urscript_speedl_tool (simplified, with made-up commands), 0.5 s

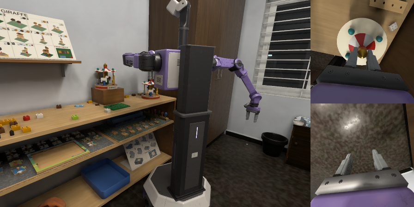R 868 469 1356, 0 100 0, -47 0 88, 60. L -37 143 1574, 0 100 0, 62 0 79, 29. Base. Camera 1120, 1 24 97, 100 -3 0

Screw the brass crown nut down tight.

right: speedl(in_tool([0.000, 0.000, 0.000, 0.00, 0.00, 0.00]), a=5)
right: rq_move(92)
left: speedl(in_tool([0.000, 0.000, 0.001, -0.01, 0.01, 1.98]), a=5)
left: rq_move(254)
set_base([0.000, 0.000, 0.000])
